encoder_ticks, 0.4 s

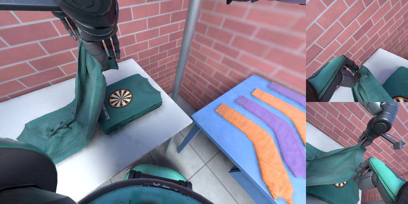R joints 117 6 -81 108 -111 75 -111, 369 197 1107, 12 10 -99, 77 62 16, 0, tips 17 45 121, 20 60 126, 5 58 125, -13 52 122, -28 53 109. L joints -17 116 39 115 72 -75 75, 527 344 1105, 13 8 -99, -85 -50 -15, 1, tips 17 -45 122, 21 -63 127, 5 -59 126, -13 -52 122, -28 -53 109. Torso joints 230. Base. Head 10 45. Camera 139 15 1273, 59 12 -80, 17 -98 -2
3379,2117,1127,3271,787,2903,783,0,17,45,121,20,60,126,5,58,125,-13,52,122,-28,53,109,1858,3367,2490,3355,2869,1194,2902,1,17,-45,122,21,-63,127,5,-59,126,-13,-52,122,-28,-53,109,230,0,0,2048,2162,2559

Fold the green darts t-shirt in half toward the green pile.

3333,2197,1099,3315,762,2863,739,0,21,77,100,20,33,114,5,46,119,-13,51,122,-28,53,109,1774,3451,2499,3326,2854,1261,2970,0,21,-80,99,19,-34,114,5,-44,119,-12,-52,121,-27,-53,109,230,0,0,2048,2162,2559
